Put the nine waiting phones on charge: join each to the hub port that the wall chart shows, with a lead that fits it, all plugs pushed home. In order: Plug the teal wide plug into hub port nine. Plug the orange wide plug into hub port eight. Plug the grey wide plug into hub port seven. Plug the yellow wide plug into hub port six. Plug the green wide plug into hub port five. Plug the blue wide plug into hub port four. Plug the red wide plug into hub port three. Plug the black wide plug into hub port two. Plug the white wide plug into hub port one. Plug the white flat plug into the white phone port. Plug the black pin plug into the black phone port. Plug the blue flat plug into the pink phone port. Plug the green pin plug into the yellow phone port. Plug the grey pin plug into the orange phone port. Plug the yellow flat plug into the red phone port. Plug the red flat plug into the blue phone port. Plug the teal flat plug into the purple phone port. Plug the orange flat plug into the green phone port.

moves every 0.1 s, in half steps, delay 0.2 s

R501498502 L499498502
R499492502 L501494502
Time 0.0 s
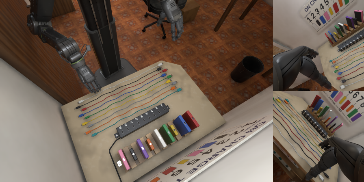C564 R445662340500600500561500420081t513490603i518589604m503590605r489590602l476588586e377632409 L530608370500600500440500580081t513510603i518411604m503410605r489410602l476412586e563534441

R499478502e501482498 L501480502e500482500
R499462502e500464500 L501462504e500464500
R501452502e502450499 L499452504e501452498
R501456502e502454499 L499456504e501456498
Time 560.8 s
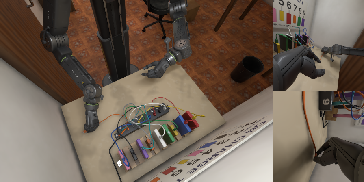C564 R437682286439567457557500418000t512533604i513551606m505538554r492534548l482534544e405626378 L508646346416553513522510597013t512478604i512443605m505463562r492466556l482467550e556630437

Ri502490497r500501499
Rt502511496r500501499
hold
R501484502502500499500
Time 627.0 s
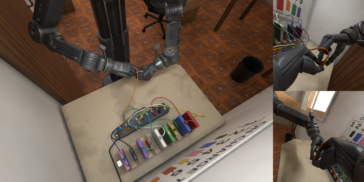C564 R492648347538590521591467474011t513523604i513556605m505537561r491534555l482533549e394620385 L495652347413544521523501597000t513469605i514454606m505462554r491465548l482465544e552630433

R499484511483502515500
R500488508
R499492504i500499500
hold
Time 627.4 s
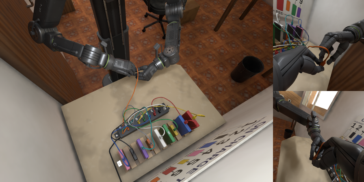C564 R492646347532594514593472475011t513523604i512556605m505537562r491534555l482532550e394621385 L495652347413544521523501597000t513469605i514455606m505462554r491465548l482465544e552630433

hold
hold
hold
hold
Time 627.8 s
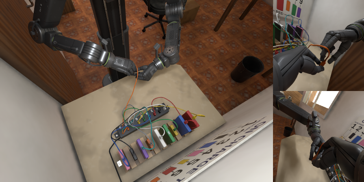C564 R492645348530595512593473475011t513523604i512555605m505537562r491534555l482532550e394621385 L495652347413544521523501597000t513469605i514455606m505462554r491465548l482465544e552630433

hold
hold
hold
hold
hold
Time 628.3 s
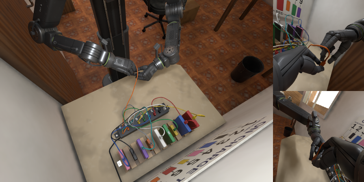C564 R492645348530595512593473475011t513523604i513555605m505537562r491534555l482532550e394621385 L495652347413544521523501597000t513469605i514455606m505462554r491465548l482465544e552630433

Ri500499500
hold
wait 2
Ri500501500
hold
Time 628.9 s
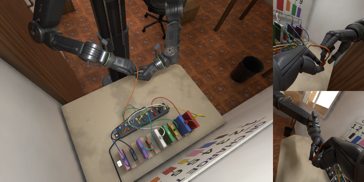C564 R492645348530595512593473475010t513523604i513554605m505537562r491534555l482532550e394621385 L495652347413544521523501597000t513469605i514455606m505462554r491465548l482465544e552630433

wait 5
Ri500501501
hold
hold
hold
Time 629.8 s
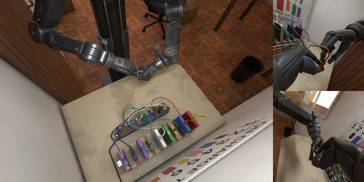C564 R492645348530595512593473475011t513523604i513555605m505537562r491534555l482532550e394621385 L495652347413544521523501597000t513469605i514455606m505462554r491465548l482465544e552630433

hold
hold
Ri499500499
hold
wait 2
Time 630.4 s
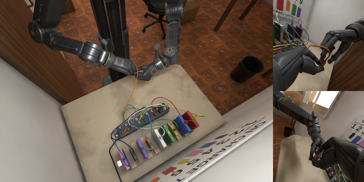C564 R492645348530595512593473475011t513523604i513555606m505537562r491534555l482532550e394621385 L495652347413544521523501597000t513469605i514455606m505462554r491465548l482465544e552630433

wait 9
Ri500501500
hold
hold
Lt501489496i502509497
hold
